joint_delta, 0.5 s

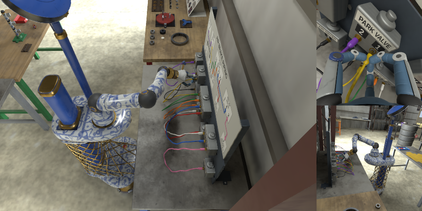R joints 18 68 75 107 41 -63 4, 660 286 210, 85 20 -49, 27 -96 7, 9, tips 0 -15 132, 7 4 126, -10 9 132. Torso joints 572. Base. Camera 475 -745 1305, -4 59 -81, 100 3 -3

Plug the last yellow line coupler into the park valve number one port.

R491504486536450453548506t500497500i502501500m497501500 B500500500
